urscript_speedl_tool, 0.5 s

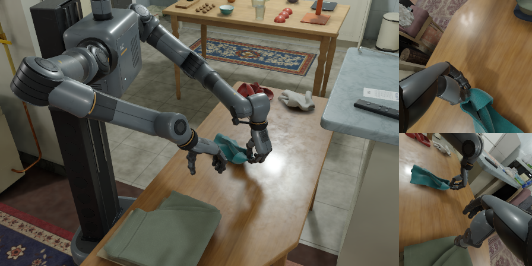R 5 756 905, -1 100 0, 92 1 39, 60, tips 17 8 124, 27 85 125, 6 85 125, -16 85 121. L 177 874 1104, -30 88 37, -56 -48 68, 0, tips 17 -43 122, 25 -59 125, 6 -56 125, -13 -51 121. Base. Camera 1657, -1 57 82, 100 1 0

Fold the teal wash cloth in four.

speedl(in_tool([-0.002, -0.012, 0.000, 0.00, 0.00, 0.00]), a=5) # right
rq_move(96) # right
set_thumb([0.000, 0.000, 0.000]) # right
set_index([0.000, 0.000, 0.000]) # right
set_middle([0.000, 0.000, 0.000]) # right
set_ring([0.000, 0.000, 0.000]) # right
speedl(in_tool([-0.001, -0.034, 0.007, -0.05, 0.01, 0.00]), a=5) # left
rq_move(255) # left
set_thumb([0.000, 0.000, 0.000]) # left
set_index([0.000, 0.000, 0.000]) # left
set_middle([0.000, 0.000, 0.000]) # left
set_ring([0.000, 0.000, 0.000]) # left
set_base([0.000, 0.000, 0.000])
